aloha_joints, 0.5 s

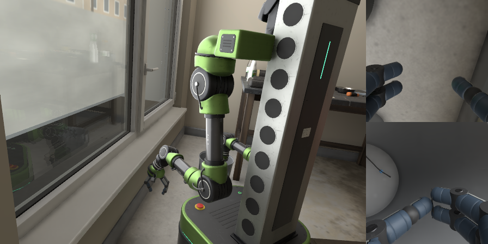R joints 6 -6 97 0 -87 3, 524 -271 232, 69 -10 -72, 71 -11 69, 0, tips 0 -3 143, 12 12 143, -12 11 143. L joints -1 -20 113 156 66 54, 385 237 239, 2 -13 -99, 69 72 -9, 54, tips 0 36 145, 12 -35 146, -12 -35 147. Torso joints 109. Camera -583 794 967, 78 -55 -29, -55 -83 10
[-0.016, -0.347, 1.974, 2.731, 1.152, 0.939, 0.43, 0.000, 0.036, 0.145, 0.012, -0.035, 0.146, -0.012, -0.035, 0.147, 0.104, -0.102, 1.692, -0.001, -1.519, 0.045, 0.00, 0.000, -0.003, 0.143, 0.012, 0.012, 0.143, -0.012, 0.011, 0.143, 0.109]

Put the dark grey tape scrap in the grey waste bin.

[-0.016, -0.347, 1.974, 2.731, 1.152, 0.939, 0.43, 0.000, 0.036, 0.145, 0.012, -0.035, 0.146, -0.012, -0.035, 0.147, 0.104, -0.102, 1.693, -0.001, -1.519, 0.045, 0.06, 0.000, -0.008, 0.144, 0.012, 0.019, 0.143, -0.012, 0.017, 0.144, 0.109]
